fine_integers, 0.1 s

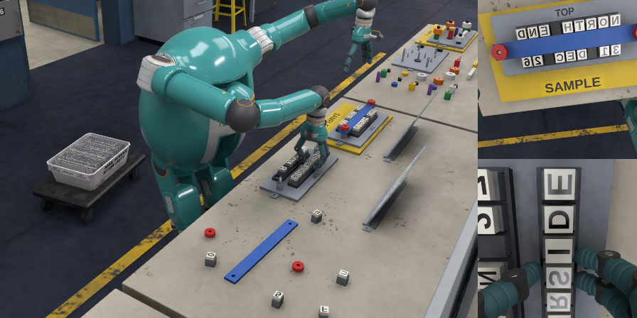R 402 107 40, 1 0 -100, 96 26 1, 27, tips 0 -22 146, 12 22 147, -12 22 147. L 276 517 248, 1 0 -100, 3 -100 0, 126, tips 0 75 145, 12 -74 147, -12 -74 147. Base. Camera 1284 -1199 954, -58 63 -51, 72 70 4
40195,10677,4038,19013,24935,82,2680,0,-2186,14570,1152,2237,14654,-1152,2170,14702,27588,51667,24802,31411,414,91,12610,0,7514,14545,1152,-7409,14653,-1151,-7409,14653,0,0,0

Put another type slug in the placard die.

40210,10672,4043,19013,24933,86,3255,0,-2504,14571,1152,2457,14655,-1151,2445,14704,27599,51675,24787,31411,414,92,12610,0,7515,14544,1152,-7409,14653,-1151,-7409,14653,11,-6,-2
